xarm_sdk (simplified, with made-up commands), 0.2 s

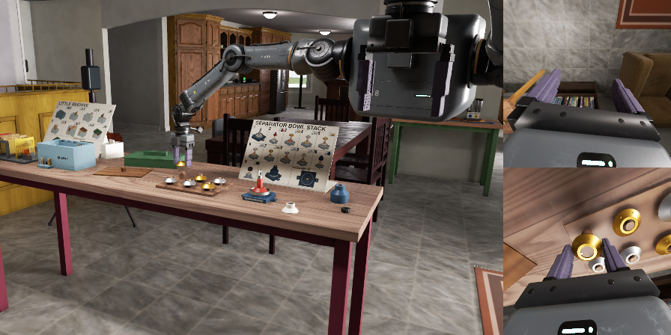R 19 -878 83, 1 0 -100, 0 100 0, 54. L 623 150 436, 0 0 -100, 0 100 0, 94. Base. Camera 1245 321 487, -80 -55 -24, -57 82 2
right.set_servo_cartesian([19.4, -878.3, 83.2, -179.7, 0.3, 179.9])
right.set_gripper_position(493)
left.set_servo_cartesian([623.5, 150.0, 435.8, -180.0, 0.0, -180.0])
left.set_gripper_position(850)
base.move(0.0, 0.0, 0.0)

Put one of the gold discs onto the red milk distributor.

right.set_servo_cartesian([18.9, -876.2, 105.2, -180.1, 0.0, 179.9])
right.set_gripper_position(471)
left.set_servo_cartesian([623.4, 150.1, 435.5, -180.0, 0.0, -180.0])
base.move(0.0, 0.1, 0.0)
